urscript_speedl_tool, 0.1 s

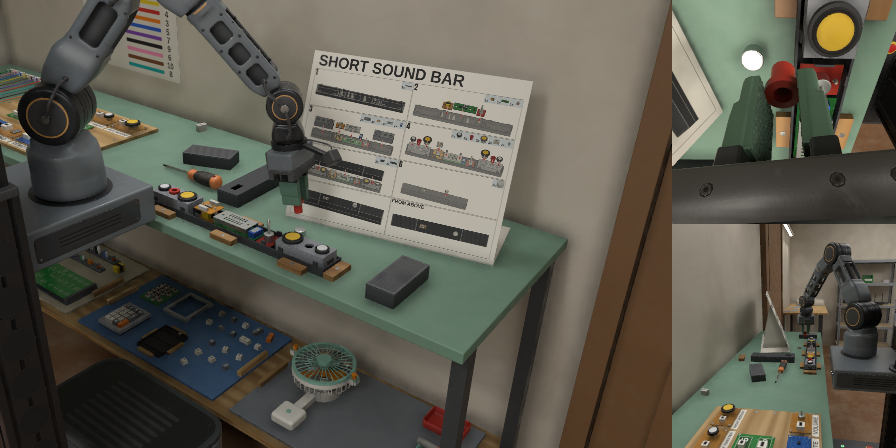R -59 586 1234, 12 99 -5, -41 0 -91, 21. Base. Camera 695, 2 46 89, 100 -4 0

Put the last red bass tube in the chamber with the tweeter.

speedl(in_tool([0.131, 0.109, 0.074, 0.01, -0.30, 0.46]), a=5)
rq_move(254)
set_base([0.000, 0.000, 0.00])
